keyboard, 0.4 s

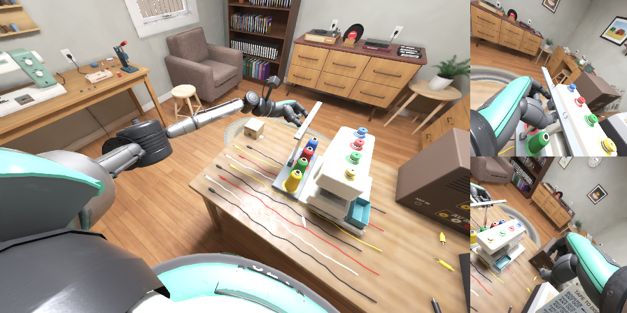R 477 98 63, 5 99 13, 34 -14 93, 18, tips 15 24 124, 15 70 125, 7 43 74, -10 40 66, -21 39 59. L 249 360 455, 75 43 -51, -56 -1 -83, 20, tips 15 -23 124, 15 -71 125, 6 -44 71, -10 -41 64, -22 -40 57. Base. Head 20 48. Camera 645, -1 77 64, 100 2 0

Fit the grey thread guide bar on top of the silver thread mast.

L> a6 r2 w3 middle 0 1 2 ring 0 0 1 little 0 0 1
